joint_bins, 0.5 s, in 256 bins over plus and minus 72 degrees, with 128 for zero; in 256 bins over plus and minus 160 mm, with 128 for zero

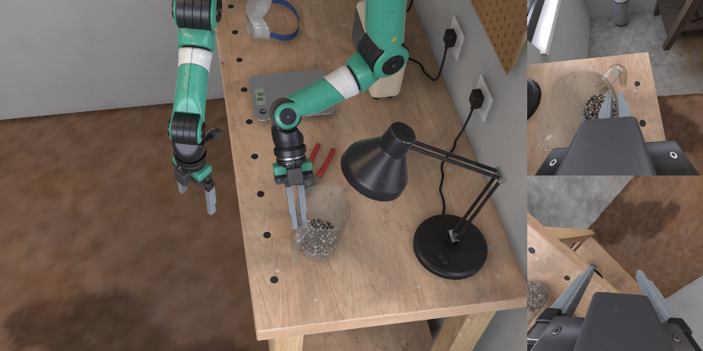R joints -33 42 13 0 -55 33, 335 20 102, 0 0 -100, 0 -100 0, 80. L joints -26 -15 89 140 71 -92, 243 244 120, 37 50 -78, 76 -64 -4, 9. Torso joints 595. Base. Camera 905 721 1376, -45 -40 -80, -66 75 0

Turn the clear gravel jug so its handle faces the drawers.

128 128 128 128 128 128 255 150 105 139 145 75 61 0 128 128 128 128
